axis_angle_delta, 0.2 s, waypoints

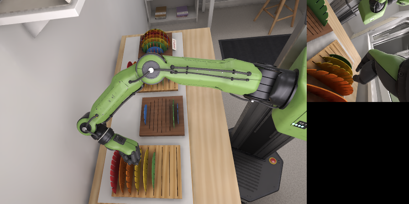R 432 -485 145, 43 29 -86, -36 92 13, 5, tips 15 32 124, 15 61 126, 6 44 74, -10 40 66. Base. Camera 507 -244 843, -42 -35 -84, -44 89 -15

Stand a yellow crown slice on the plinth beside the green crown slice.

position: -0.1 -0.2 0.0; rotation: 0.37 -0.91 0.18 0.2; gripper: 0.5; thumb: 0.0 -0.1 0.0; index: 0.0 0.0 0.0; middle: -0.1 0.0 -0.1; ring: 0.0 0.0 0.0
base: 0.0 0.0 -0.1
